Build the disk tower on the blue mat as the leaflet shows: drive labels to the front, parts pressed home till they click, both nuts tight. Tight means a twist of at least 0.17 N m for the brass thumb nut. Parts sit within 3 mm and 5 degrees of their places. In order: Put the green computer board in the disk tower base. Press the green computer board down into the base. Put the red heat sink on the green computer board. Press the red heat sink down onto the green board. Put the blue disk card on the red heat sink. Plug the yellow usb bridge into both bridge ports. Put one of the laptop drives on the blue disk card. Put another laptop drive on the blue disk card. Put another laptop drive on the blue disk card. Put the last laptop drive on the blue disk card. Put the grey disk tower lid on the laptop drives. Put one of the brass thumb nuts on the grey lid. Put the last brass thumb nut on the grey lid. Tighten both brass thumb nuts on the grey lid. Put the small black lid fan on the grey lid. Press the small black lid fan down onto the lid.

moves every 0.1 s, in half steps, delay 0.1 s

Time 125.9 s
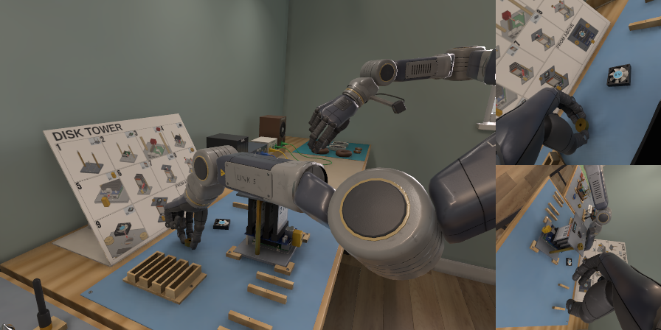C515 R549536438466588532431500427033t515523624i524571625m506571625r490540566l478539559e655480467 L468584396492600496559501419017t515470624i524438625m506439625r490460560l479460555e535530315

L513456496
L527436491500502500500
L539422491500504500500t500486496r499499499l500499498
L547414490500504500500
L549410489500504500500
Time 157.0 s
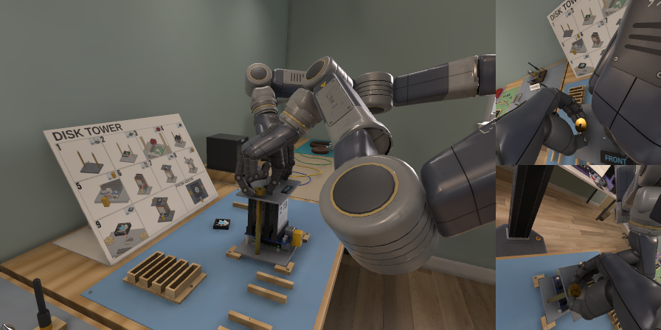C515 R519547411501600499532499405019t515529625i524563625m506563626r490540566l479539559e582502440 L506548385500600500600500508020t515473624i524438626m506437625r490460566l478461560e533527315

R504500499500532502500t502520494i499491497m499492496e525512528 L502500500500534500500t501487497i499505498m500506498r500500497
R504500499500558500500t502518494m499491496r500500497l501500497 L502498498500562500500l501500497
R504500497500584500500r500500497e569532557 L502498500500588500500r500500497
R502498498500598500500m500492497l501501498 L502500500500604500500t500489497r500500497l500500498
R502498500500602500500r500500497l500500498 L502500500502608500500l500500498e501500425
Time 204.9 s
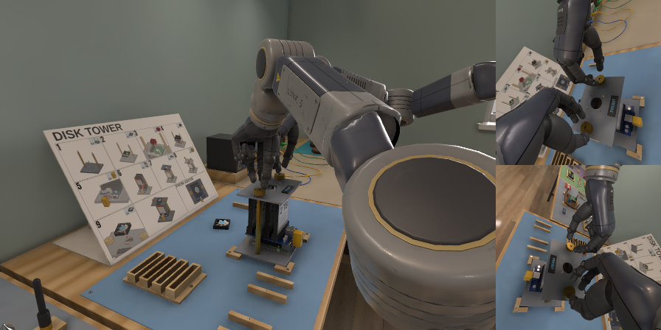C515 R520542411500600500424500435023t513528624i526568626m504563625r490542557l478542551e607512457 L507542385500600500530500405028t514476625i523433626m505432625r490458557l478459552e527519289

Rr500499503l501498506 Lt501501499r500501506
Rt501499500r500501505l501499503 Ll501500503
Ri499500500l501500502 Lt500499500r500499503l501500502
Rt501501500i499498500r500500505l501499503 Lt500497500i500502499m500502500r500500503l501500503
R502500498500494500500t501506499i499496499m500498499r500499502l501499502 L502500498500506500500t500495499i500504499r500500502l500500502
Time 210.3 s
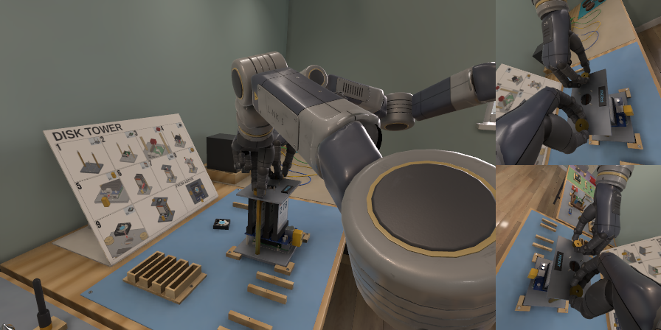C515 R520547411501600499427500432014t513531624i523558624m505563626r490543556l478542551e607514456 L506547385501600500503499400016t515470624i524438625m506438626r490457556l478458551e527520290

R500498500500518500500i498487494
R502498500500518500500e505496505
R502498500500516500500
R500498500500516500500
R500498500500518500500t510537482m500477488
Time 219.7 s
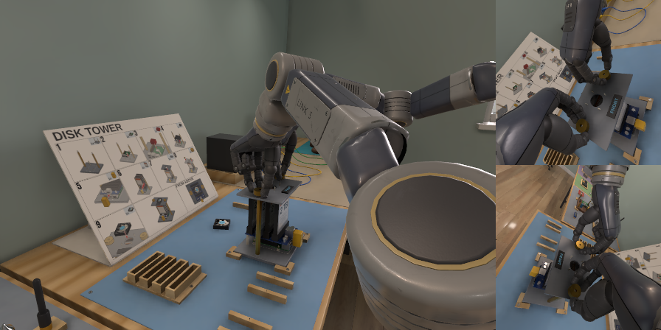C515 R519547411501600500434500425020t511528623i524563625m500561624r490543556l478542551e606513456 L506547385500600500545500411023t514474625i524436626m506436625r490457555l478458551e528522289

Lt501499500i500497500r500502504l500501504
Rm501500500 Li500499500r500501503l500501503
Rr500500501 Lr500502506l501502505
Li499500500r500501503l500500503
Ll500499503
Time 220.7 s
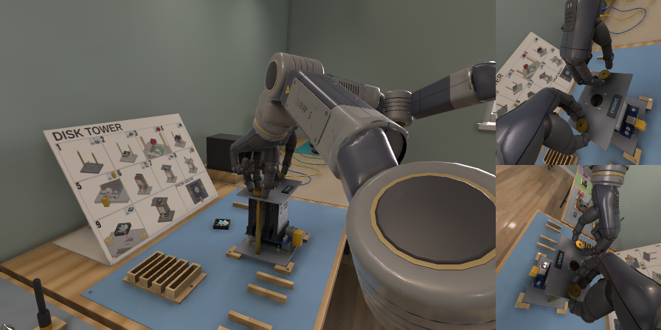C515 R519547411501600500433500425027t513525624i523567625m502566625r490540560l478540554e606513456 L506547385500600500545500411027t515475625i524432626m507432625r490459563l478460558e528522289

R504496497m503502500r500501503l500499504 L502496498500502500500r500500502
R504498497500490500500r500500502 L502496498500516502500l500501501e495490495
R504498499500480500500r500500502 L502498500500532502500r500501501
R502498498500476500500 L502498498500538500500
R502500498500478500500 L502498498500538500500
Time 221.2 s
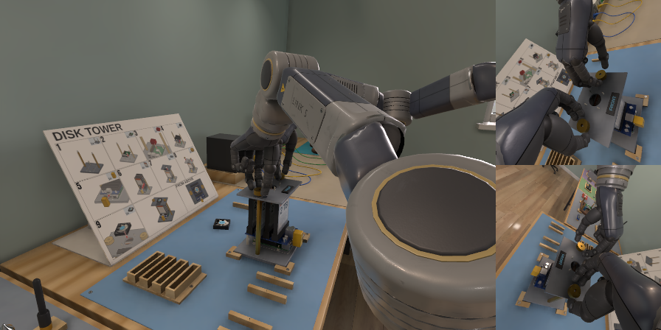C515 R520546411501600500439500421029t515525624i524568625m506569625r490540565l478539559e604512455 L506546385500600500533500406029t515475625i524432626m507431625r490459566l479461559e528520288

R502502500500486500500 L502502500500526500500
R502504500 L502504500
hold
hold
Rt500502500i500498500m501498500 Lt500495500i500505500m500503500
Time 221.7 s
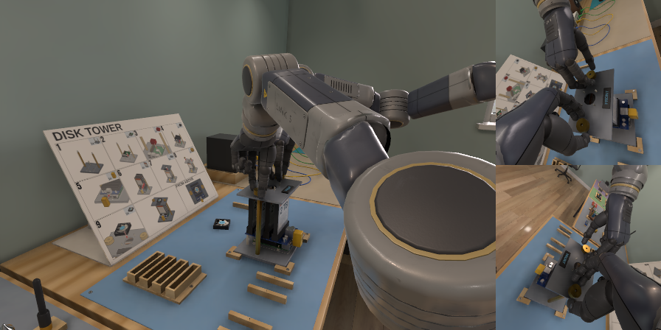C515 R520547411501600500448500415029t515525624i524568625m506569625r490541566l478539559e602512454 L506547385500600500515500401029t515475625i524432626m507431625r490460566l479461559e528520288

Rt500504500i500496500m501496500 Lt500494500i500507500m500505500
Lt500494500i500507500m500505500
Rt500503500i500496500m500496500 Lt500499500i500507500m500505500
Rt500499500i500496500m500496500 Li500502499m500505500
Ri500496500m500496500 Lt500497499i499504499m500501500
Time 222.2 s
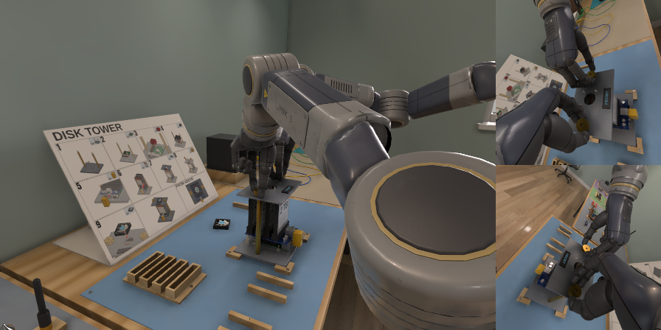C515 R520547411501600500448500415021t515528624i524564625m507564625r490541566l478539559e602512454 L506547385500600500515500401020t515472625i524437627m507437626r490460566l479461559e528520288

Ri500496500m500501500 Lt501489498i499507498m500502499
Rt501503500i499499500m500499500l501500500 Lt502483495i498511497m499505497r500500497l501500497
Rt501510498i499497499m499496498r500500498l501500499
Rm499495498r500500497l501500497 Lr500500497
Rt501511497i499495498m500495498 Lr500500497l501500497
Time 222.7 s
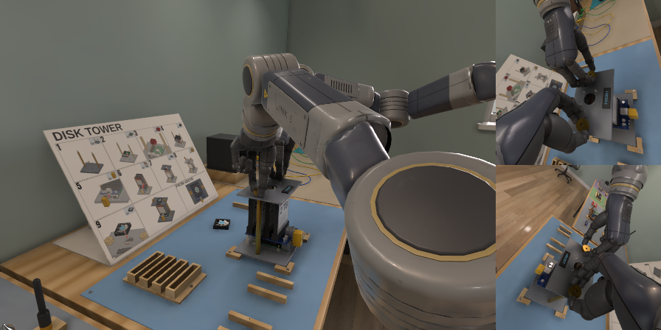C515 R520547411501600500448500415018t515529624i524562625m506563625r490541564l479539558e602512454 L506547385500600500516500401017t515470625i524438626m506438625r491460563l479461557e528520288

Rm500495498r500500497l501500497 Lt501485496
Rt501511497i499494498m500494498r500500497 Lr500500497
Rl500501498 Li498512496r499500497l500500498
Rr500500497l500500498
Rt501513497i499493498m500493498l500500498
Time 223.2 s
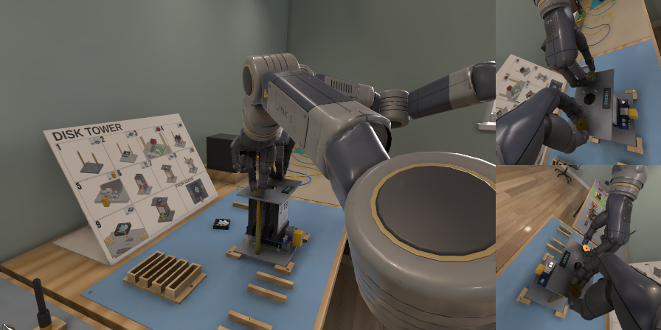C515 R520547411501600500448500415017t515529624i524561625m506563625r490540561l479540555e602512454 L506547385500600500515500401017t515470625i524438626m506438625r490460559l479461553e528520288

Rt502521493i498489496m499489496r500501497l500501498 Lt502484495r500499498l500499499
Rt502524492i498488496m499488495
Ri498487496m499488495l500501499
Rt502524491m500488495r499501498l500501499 Lr500498499l500499499
hold
Rl500501499
hold
Lt501484495r499499499l500499500
R502498500500506502500
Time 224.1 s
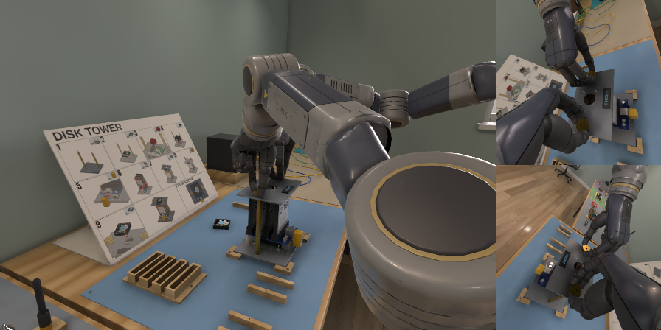C515 R520547411501600500448500415016t515530624i524560625m506562625r490542556l478542551e602512454 L506547385500600500516500401017t515470625i524438626m506438625r490458556l478459551e528520288

R502498498500514502500
R502498498500516500500
R502498500500516500500e507494507 Lt502485496i498511497
R502498500502518500500
R502498500502518500500t505528490i497487495m499486494r500501500
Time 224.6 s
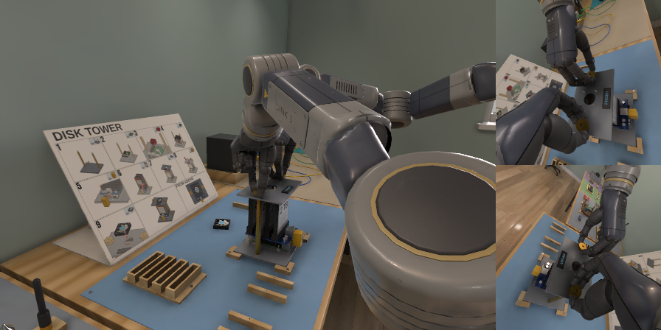C515 R520547411500600500438500422016t513530624i524560625m506562625r490542556l478542551e605513455 L506547385500600500516500401017t514470624i524438626m506438625r489457556l478458551e528520288

R502498500500518500500t506531487i497486494m499484492
R500498500500518500500t507534485i497484493m499482491
R500498500500516500500t508534485
R500498500500518500500t509534485
R500498500500518502500t510534485
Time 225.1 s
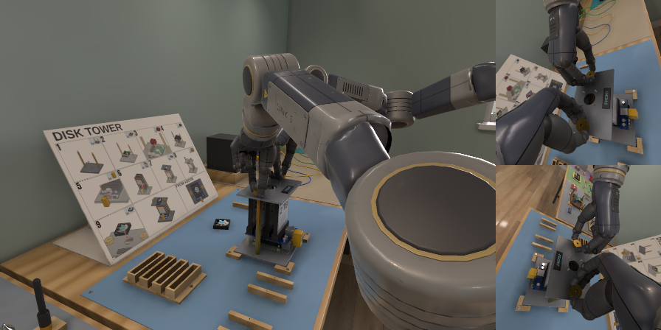C515 R520547411501600500425500434015t510531623i524558625m505562625r490543556l478542551e607513457 L506547385500600500516500401017t514470625i524438627m506438625r489457556l478458551e528520288

R502498500500518502500
R502498500500518500500
R502498500500516500500
R502498500500510500500t513533485i496484493
hold
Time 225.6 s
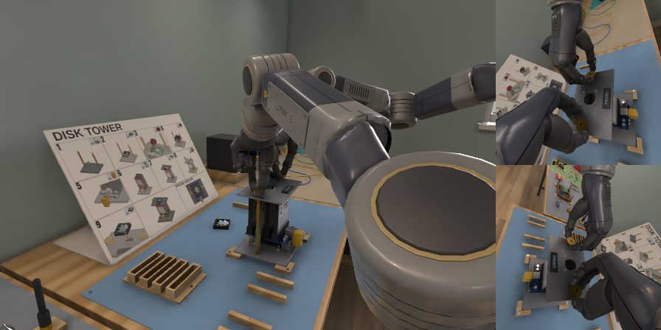C515 R520547411500600499417500445014t509531623i525558625m504562625r490543556l478542551e609514457 L506547385500600500516500401017t514470625i524438627m506438625r489457556l478458551e528520288

R500498500502502500500
hold
Rt514533485i495483493
Rt512527489i496486494m501486493 Lt501488497i498510497m501503499
Rt504511497i498495498m501494498 Lt500495499i499504499m500501500
R502498498t498500500i500501500m500501500 Lt500501500i500499500m500499500
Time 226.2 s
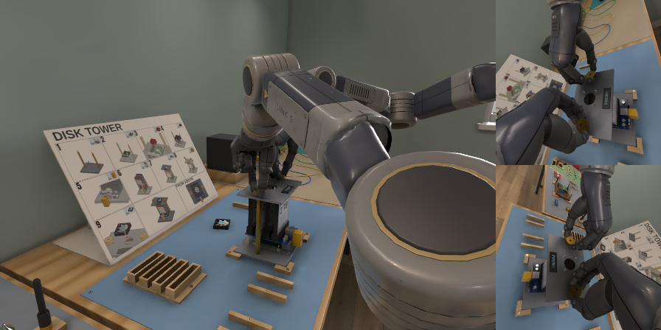C515 R520547411500600500416500445014t511531623i526558625m505562625r490543556l478542551e609513457 L506547385500600500516500401017t514470625i524438627m506438625r489457556l478458551e528520288

Rt496498499i500502500m499502500 Lt500502500i500498500m499498500
Rt497498499i500503500m499502499 Lt500503500i500497500m500497500
Rt498498500i500503500m500503500 Lt500503500i500497500m500497500
Rt499498500i500503500m500502500 Lt500502500m500498500
Rm500501500 Lt501500500i500497499r500501504l501502503
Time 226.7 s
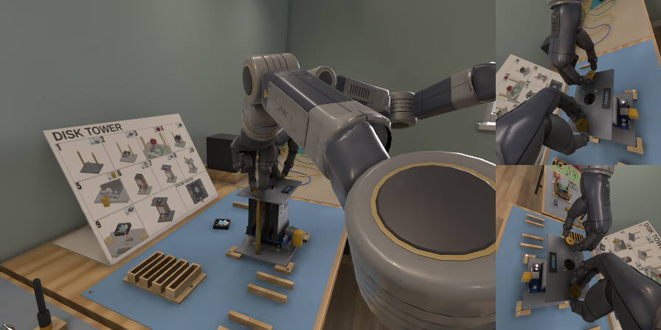C515 R520547411500600500416500446022t510527623i526562625m504566625r490543556l478542551e609513457 L506547385500600500515500401025t514474625i524434627m506434625r489457556l478458551e528520288

Rt502500500i499502500m501500500r500499502l500499503 Lt501499500i500499499l500501503
Rt504501500i498502500r500498506 Li500500499m501500500r500502507l501502505
Rt504501501m502500500l501498506 Lr500500504l500501503
Rl500499503 Lt500499500i500501500r500500504
Rt502500501i499501501r500500502l500500503 Lr500500502l500500502
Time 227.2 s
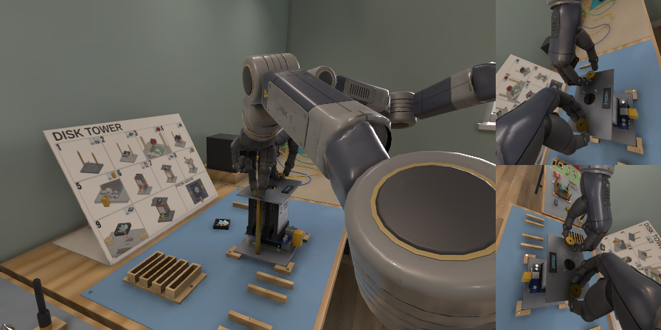C515 R520547411501600500416501446024t513527624i525565625m506566625r490541562l478540556e609513457 L506547385500600500515500401025t515474625i524433626m506434625r490459563l478460556e528520288

Rt501498500i499503500m500503500r500500502l500500502 Lt500502500i500498500m500497500r500500502
R502496500r500500502 L502498500r500500502l501500502
Ri500502500r500500502 L502496500
R502496500r500500502l501500501 L502494500r500501501l501500501
R502496498
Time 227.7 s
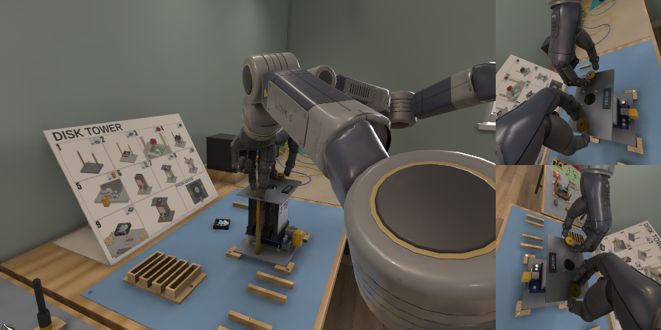C515 R520547411501600500416501446028t514525624i524569625m506569625r490540565l478540558e609513457 L506547385500600500515500401029t515475625i524431626m506431625r490459566l479461559e527520288

R502496498
Rl500499501
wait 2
R502502500 L502500498
R502504500t501502500i500497500m500497500 L502504498t500495500i500504500m500503500
Rt501504500i500495500m500495500 Lt500494500i500506500m500505500
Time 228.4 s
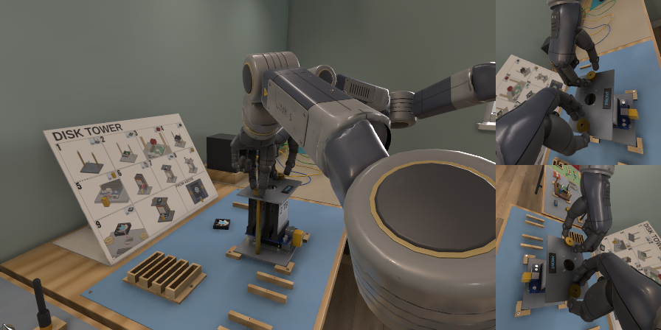C515 R520547411501600500416501446028t515525624i524569625m506569625r490540566l478539560e609513457 L506547385500600500515500401029t515475625i524431626m506431625r490460566l479461559e527520288

Ri500495500 Lt500494500i500506500
Rt500503500i500495500m500495500 Lt500499500i500506500m500505500
Rt500498500i500495500m500495500 Li500501499m500505500
Rt500498500i500495500m500501500 Lt500497499i499503499m499500500
Rt500506499i499498499m500498499l500500499 Lt501490498i499505499m500502499r500500499
R504500499t501514497i499495498m500494497r500500497l501500498 Lt502484496i499508498m500504498r500500497l500500497
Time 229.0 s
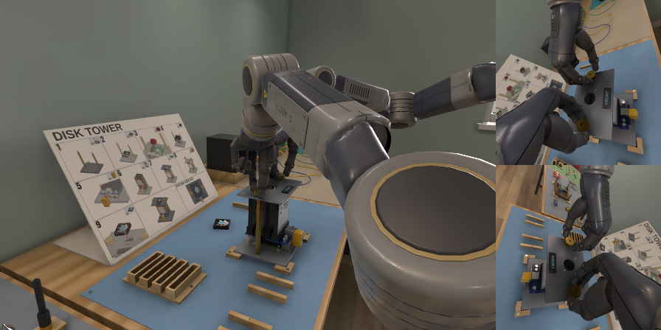C515 R519547411500600500416500446020t515528624i524561626m506564625r490540566l478539560e609513457 L506547385500600500515500401019t515471625i524437626m506437625r490460566l479461559e528520288

Ri499495498l501501497 Lt501484496i499509498m500505498
Ri499494498r500500497 Lt501484495i498510497m500506497r500500497l501500497
Ri499493498m500493498r500500497l501500497 Lr500500497l501499498
Rl500500498 Ll501499498
Rt501512497r500500497l500500498 Lt502486496m500505498r500500497l500500498
Rr500501497l500500498 Ll500500498
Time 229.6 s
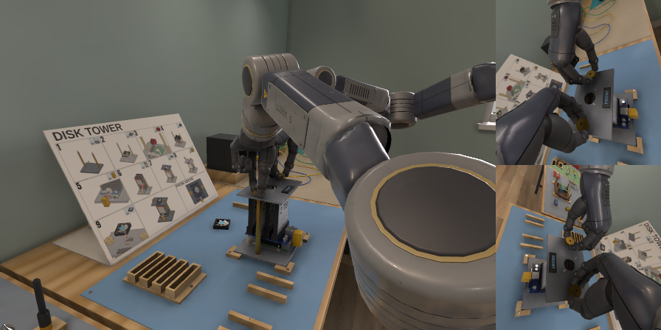C515 R519547411500600500416500446017t515530624i524561625m506563625r490540561l479539555e609513457 L506547385500600500515500401017t514469625i524437626m506438625r490460561l479460555e528520288

Lr500499497l500500498
Rr500501497l500501498 L504498501
Lt503485496r500499498l500499498
hold
Rr500501499l500501499 Lt503483495r500499499
Lt503481494i498511497m499506498
Lt503479493i498512496m499507497r500499499l500499500
Lt504470488i497516494m499511495r500499500
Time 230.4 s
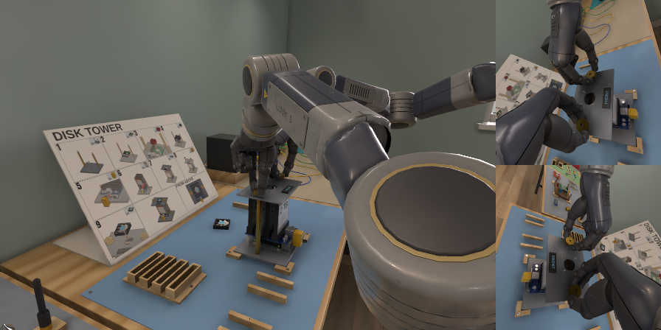C515 R519547411501600500416501446017t515530624i524561625m506563625r490542556l478541551e609513457 L506547385500600500516500401017t514470625i524437626m506438625r490458557l478459551e528520288

Lt506460480i497522491m499516492
Lt507460480r499499500
Lt508460480i496522491
Rt501513496r499501499 Lm501516492r500499499
Rt501515496i498493498m499492497
Rt501513496m500493497
Ri499494498m500494497
Rt501512497 L504498501500504500500
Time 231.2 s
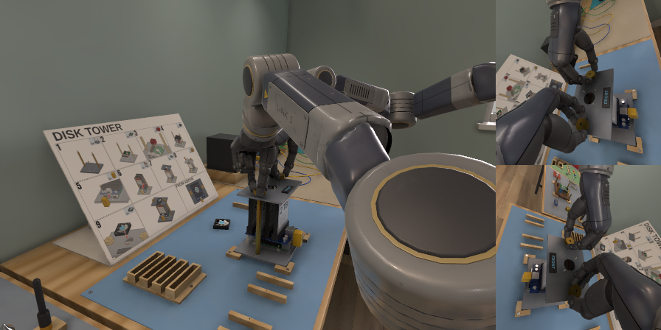C515 R519547411501600500416501446017t515530624i523561625m506562625r490543556l478541551e609513457 L506547385500600500515500401012t513468624i528441625m504440624r490457556l478458551e528520288

L504498501502510500500
L504498501502514500500t509461480i492520491
L504498501500516500500
L505498503500516500500i493522490
L502498502500516500500
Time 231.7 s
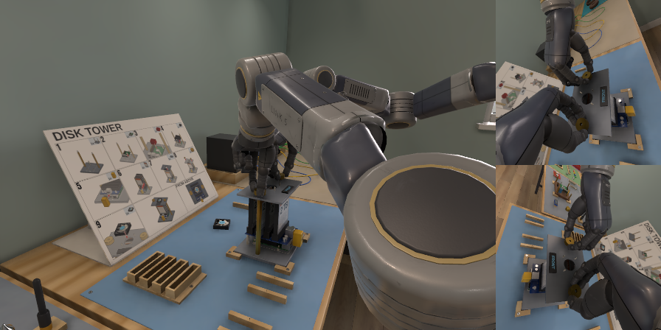C515 R519547411501600500416501446017t515529624i524561625m506562625r489543556l478541551e609513457 L506547385500600500504500400015t515468624i520436626m504440624r490457556l478458551e528520289

L504498501500518498500m501514493
L504498501500516498500
L504498501500516500500t504460480
L506498501500516500500e493488507
L506498501500516500500t501460480m501512494
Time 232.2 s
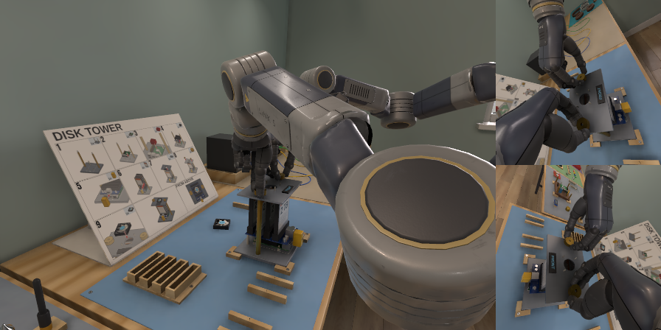C515 R519547411501600500416501446017t515529624i524561625m506562625r489543556l478541551e609513457 L506547385500600500488500401014t518469624i516436626m504442624r490457556l478458551e526519291

L506498501500516500500
L506496501500518500500
L506496501500518500500t499461480i504526489
L506498501500516500500
L506498501500516500500t496461480i504527489
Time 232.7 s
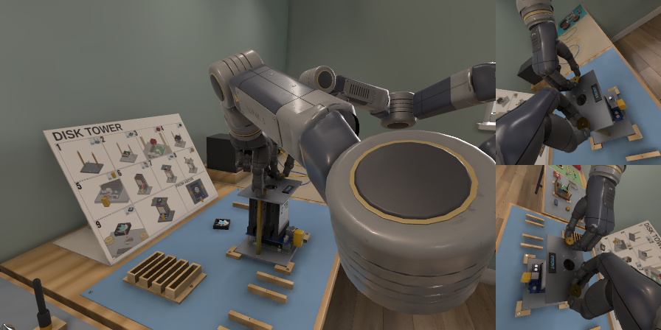C515 R519547411501600500416501446017t515529624i524561625m506562625r489543556l478541551e609513457 L506547385500600500475500403013t519468624i516436626m504443624r490457556l478458551e526518292

L506496501500514500500
L506496501500510500500
Lt495461480i500526489m501510494
hold
hold
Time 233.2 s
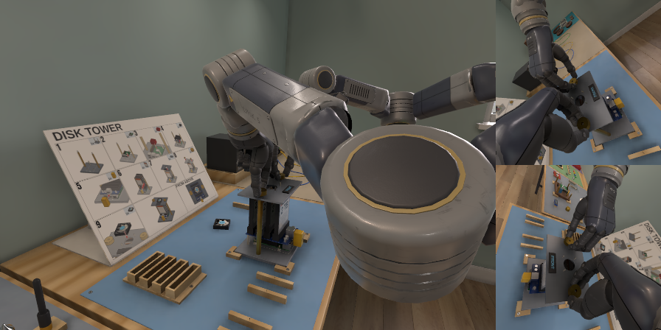C515 R520547411501600500416501446017t515529624i524561625m506562625r489543556l478541551e609513457 L506547385500600500468500405014t515468624i517436626m504442624r490457556l478458551e525517294

L504498497500500500500t506467484i503529488m501510496
Lt513480490i504518493m500514494
Lt511485492m499517492
Lt510485491i497516493m498519490
Lt509484491m498520490
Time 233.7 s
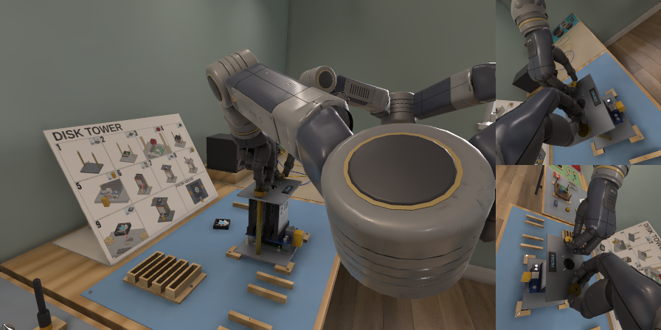C515 R520547411500600500416500446017t516531624i525563626m506564625r489543556l478541551e609513457 L507547386500600501467501406000t510445616i525448623m506440625r490457556l478458551e525517295

Li495514494
L492504491t508485492m499519491
Rt499510497 Lt505489494i497513495m494517492
Rt500505499i499496499m500496499 Lt505493495i499510496m494514493r500501501l501501501
Rt501500500i500501500m500501500 Lt504508502i500500499m496506497r500500503l501502503
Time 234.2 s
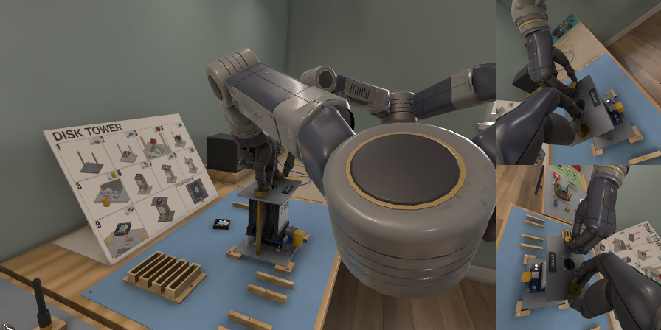C515 R520547411500600500416500446017t516531624i525563626m506564625r489543556l478541551e609513457 L507547386500600501467501406000t512445617i524448624m508440626r490457556l478458551e525517295

Rt500498500i500502500m500502500 Lt503524506i500490501m499495500r500502507l500501505
Rt500497500i500502500m500502500 Lt503528507i501487501m500492500r500502508l501502506
Lt503532508i500488501l500501505
Rt500499500 Lt502533508i500494500r500501503l501501503
Ri499500500r500500501 Lt502533507i500499500m500499500l500500502
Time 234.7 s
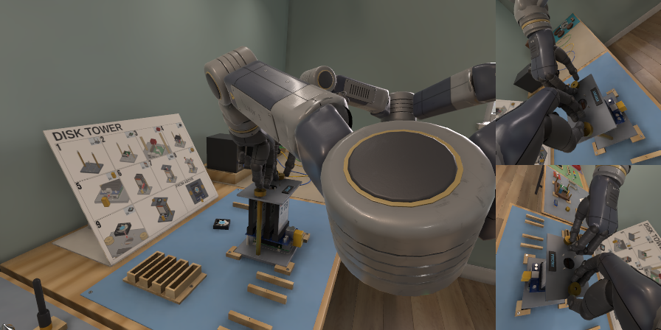C515 R520547411500600500416500446023t516528624i525566626m506567626r489543556l478541551e609513457 L507546386500600501467501405010t516459619i524433625m506433626r490459565l479461558e525517295

Rr500499502l500500502 Lt502530506
Ri499499499m500499499 Lt502530506i500501500m500501500
Rm500498499l500499501
Lt503527505
Lt504527504
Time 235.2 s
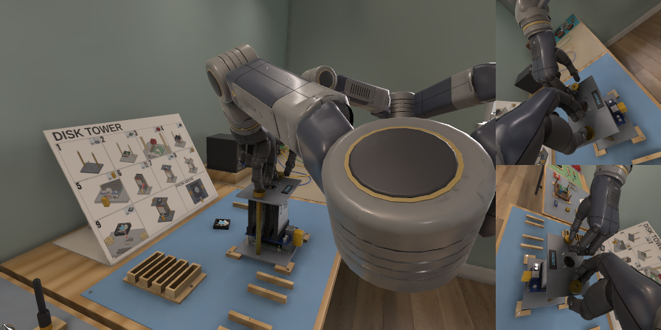C515 R520547411500600500416500446025t516528624i525569626m506568625r490542558l478541553e609513457 L507545387499600502467501406017t515466622i524434625m506433626r490460566l479461560e525516295

Rt500498500i499498499m500498499 L495516485t504529503i500499500m500499499
R500494500t499495500i499501499m500502500r500499502l501500502 L497510484t504534502i500495500m500496499
R502484500m500503500r500499505 L500498486496500499500t504536502m500496500
R502476500r500499503l501498503 L500488486t504534501i500497500
R502472498r500500502l501498503 L500480490t502516500
R501478496t500499500r500500502l501499503 L504480497t497486500
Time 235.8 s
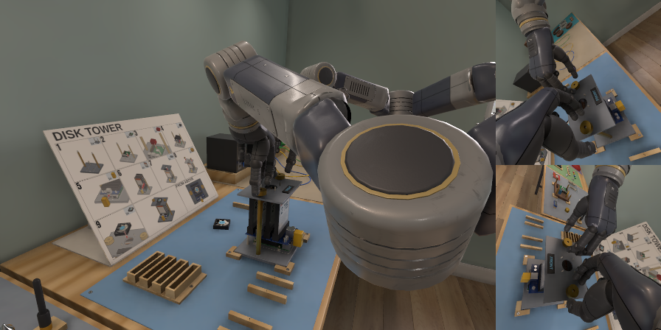C515 R519543411501600500416501446032t515524624i524571625m506571625r490541562l478539556e608511458 L506543385500600500467500406054t519499625i524429625m506430625r490460566l479461560e524515295

R502490500r500501503 L502490500t496479500
Rr500500502l500500502 Lt497482499
Rr500500502
Rl500500501
Rr500499501
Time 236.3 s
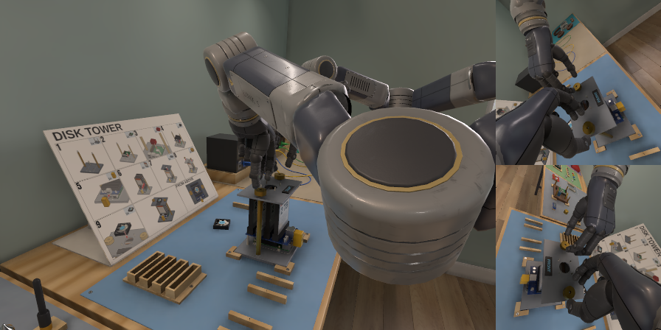C515 R519542411501600500416500446033t515523624i524570625m506571625r490541565l478539559e608511458 L507542385500600500467500406034t515479624i524429625m506430625r490460566l479461560e524514295

Ri500501500 Lt500501500m500501500
R504506497t500502500m500499500 L504498499500496500500t501500500
R503518495500502500500t501508499i500498500m500497499r500500499l501501499 L502500500500488500500t501495499i499503499m500503499r500500499l500500499
R502524498t500502500i500500501m500499500r500500501l501500500 L502502498500478500500t500497500i500502500m500501500r500500501l501500500
R502524498t500507499i500497500m500496499r500500499l500500499 L504502497502470500500t500496500i500502500m500502500r499500500l500500499
R502516500t499497501i500499501m500500501r500500501l500500501 L504502497502466500500t500490498i499505499m500505498r500500498l500500498
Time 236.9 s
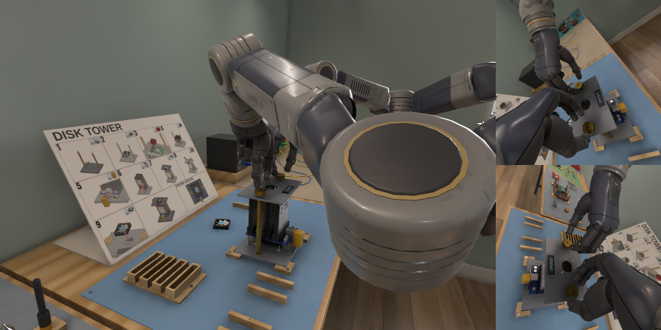C515 R520545411501600500416501446027t516528624i524570625m506569625r490540565l479539559e608513457 L507542385500600500476500403028t516475624i524431625m506432625r490460565l479461559e525516293

Ri500499500 L504504497500464500500t500498500i500501500m500501500r500499500l500501500e505504481
Rt500496501 L502504498500464500500t500503501i500499501m500498501r500500501l500500501
R502500498 L502502498500468500500
L502504498500476500500
L502508500500484500500
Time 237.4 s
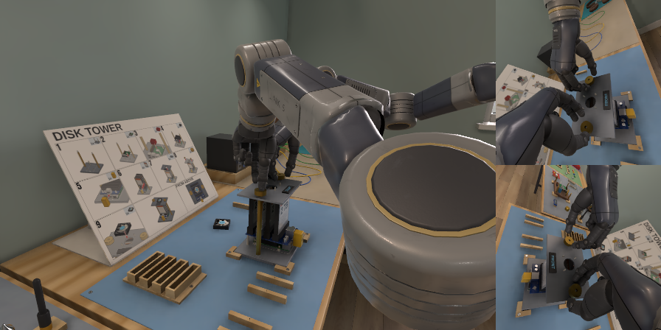C515 R520547411501600500416501446029t515525625i524569625m506569625r490540566l479539560e609514457 L507543385501600500508500400026t515474624i524432626m506432625r490460566l478461559e526518288

L502514500500492500500
L502520500
L502516498
L502508498
hold
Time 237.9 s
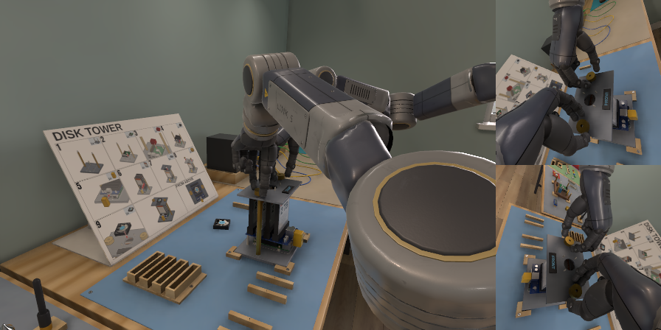C515 R520547410501600500416501446029t515525625i524569625m506569625r490540566l479539560e609514457 L507547385501600500516500401028t515475624i524432626m506432625r490460566l478461560e528520288

Rt500503500i500499500m500499500 Lt500499500i500502500m500501500
Rt500507500i500495500m500495500 Lt500494500i500506500m500505500
hold
Rt500506500i500495500m500494500 Lt500495500i500506500m500505500
Rt500500499i500495500m500499499 Lt500501500i500506500m500505500
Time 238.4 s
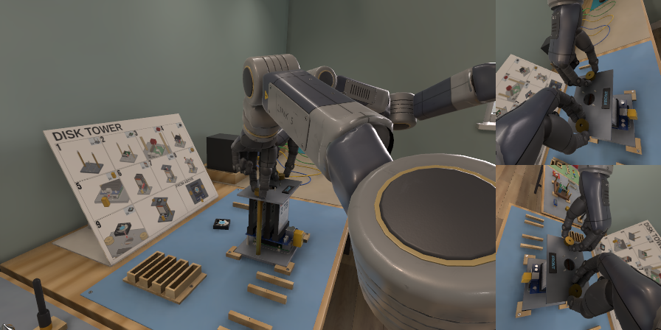C515 R520547410501600500416501446021t515529625i524565625m506565626r490540566l479539560e609514457 L507547385501600500516500401020t515472625i524436626m506435625r490460566l478461560e528521288

Ri500495500m500500499 Lt500498499i500502499m500501499
Ri500497500 Lt500490497i499505498m500503498r500500499l501500499
Rt500511498i499498499m500495499r500500499l500500499 Lt501482495i499507497m500505497r500500497l501500497
Rt501517496i499495498m499492498r500500497l501500497 Lt502479494i498510497m500508497
Rt501512498i499497499m500495499 Lr500500497l501500497
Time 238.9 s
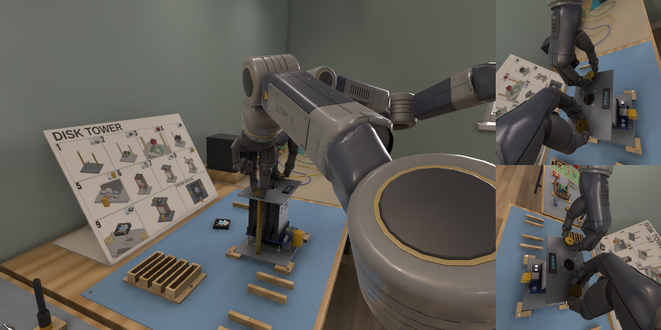C515 R520547410501600500416501446019t515529624i524561626m507564625r490540566l479539559e609514457 L507547385501600500516500401017t515470624i524438626m506438625r490460565l479461558e528521288

Rt501512497i499496498m500494498r500500497l501501497 Lr500500497
Rt501514496i499494498m500493497r500500497l501500497 Ll501500498
Rt501515496r500500497l500500498 Lr500500497l500500498
Rr500500497l500500498
Rr500501497l500500498 Lt503470488i498516494m499513494r500499497l500499498
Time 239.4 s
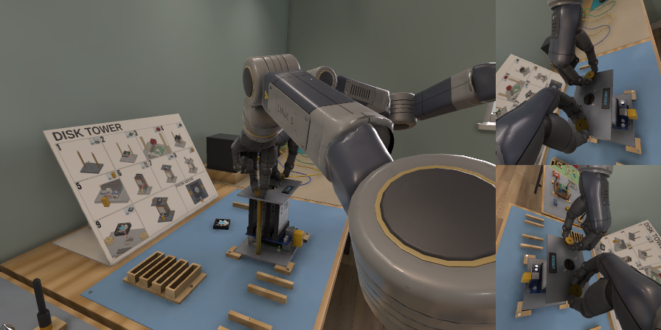C515 R520547410501600500416501446017t515530625i524561625m506564625r490540561l479539555e609514457 L507547385501600500516500401016t516470624i524438626m506438625r490460561l479461555e528521288

Rm500493497l500501498 Lt504463482i497520492m499516492l500499498
Lt504462482m499516492
Rt501516495i499494498m500492497r500501498l500501498 Lt504462482i496520492m500517492r500499499l500499499
Li496521491r500499499l500499499
Rl500501499
Rr499501499
Lt504462481r499499499
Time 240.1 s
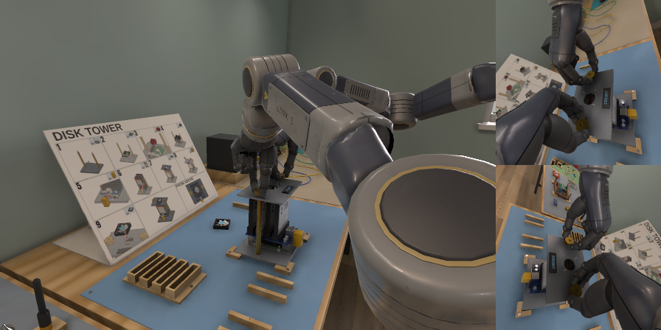C515 R520547410501600500416501446017t515530625i524561625m507564625r490542557l478541551e609514457 L507547385501600500516500401014t516469624i526440625m507439625r490459557l478459551e528521287

L504498499500504500500
L504498499500510500500
L502498502500514500500
L502498502500516502500
L502498500500516502500
Rt502518495i499493498m499491497r500501499 L502498502500516500500
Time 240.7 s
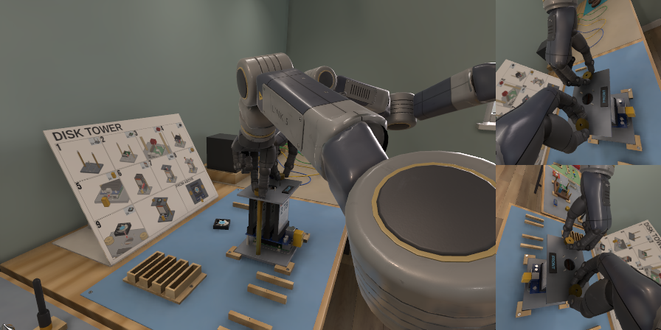C515 R520547410501600500416501446017t515530625i524561625m507564625r490542556l478541551e609514457 L507547385500600500507500400014t517469624i527440625m506439625r490458556l478459551e528520288

L502498502500516500500
Rt502519494m499491496 L504498499500516500500e493490505
Rt502520493i498492497m500490496 L504498499500516500500
L504498499500518500500
Rm500491496 L504498501500518500500t499463481r500499499
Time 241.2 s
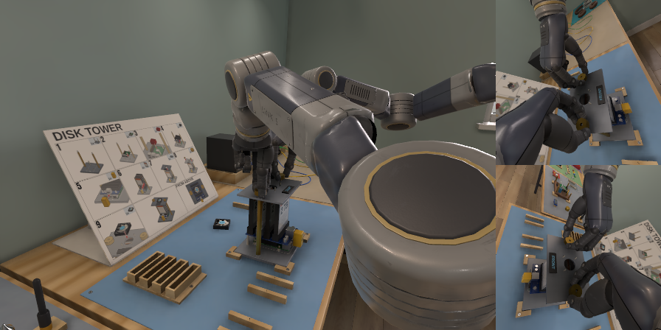C515 R520547410501600500416501446016t515530625i524561625m506563625r490543556l478542551e609514457 L506547385500600500493500400013t520468624i527440625m506440625r490458556l478459551e526519289

L504498499500516500500
L506498499500516500500
L506498499500516500500t496463482m500514493
L506498499500518500500
L506498499500518500500
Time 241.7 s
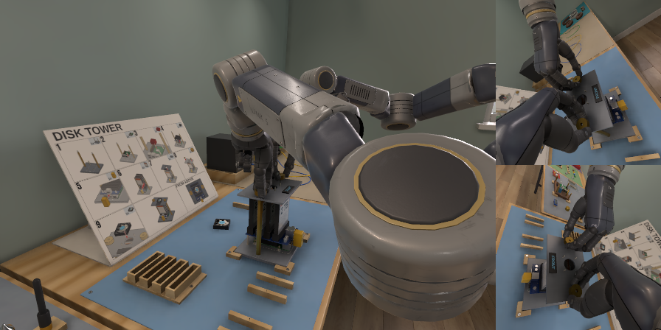C515 R520547411501600500416501446017t515530625i523561625m506563625r490543556l478542551e609514457 L506547385500600500478500402013t522468624i527439625m506440624r490457556l478459551e526518291

L506498499500514500500
Lt494463482m499514493
hold
hold
Lm500518491
